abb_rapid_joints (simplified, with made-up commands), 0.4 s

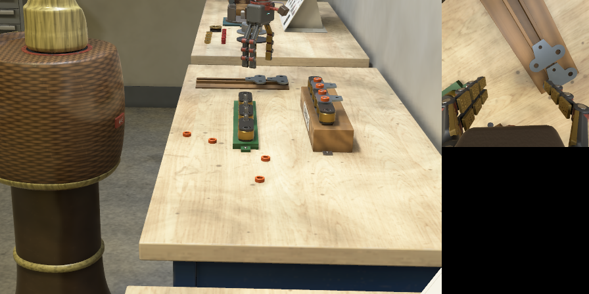R joints -45 33 28 76 0 42 -116, 487 466 100, 0 0 -100, 32 95 0, 111. Torso joints 328. Base. Camera 891 -1743 623, -22 92 -34, 97 23 1
MoveAbsJ [-45.5,32.6,28.5,76.5,0.3,42.1,-116.1], v10, fine, tool0;
g_MoveTo 111.1;
Set_torso [328.0];
Set_base [0.0,0.0,0.0];

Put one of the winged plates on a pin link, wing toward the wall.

MoveAbsJ [-50.8,43.1,25.4,66.1,0.6,44.9,-136.9], v300, fine, tool0;
Set_base [0.1,0.0,0.0];
